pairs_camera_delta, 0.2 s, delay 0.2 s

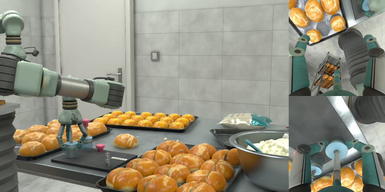R -295 198 1490, 0 99 13, -99 -1 13, 51, tips 0 -34 146, 29 17 146, -29 17 146. L -521 -58 1498, 0 99 13, 92 5 -38, 142, tips 0 82 147, 71 -41 147, -71 -41 147. Camera 456, -1 -99 -13

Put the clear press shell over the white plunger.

R: position x=+0 y=+0 z=+0 rotation rx=+0.1 ry=+0.0 rz=+0.0 grip=+12 thumb thumb_x=+0 thumb_y=-7 thumb_z=+0 index index_x=+6 index_y=+3 index_z=+0 middle middle_x=-6 middle_y=+3 middle_z=+0
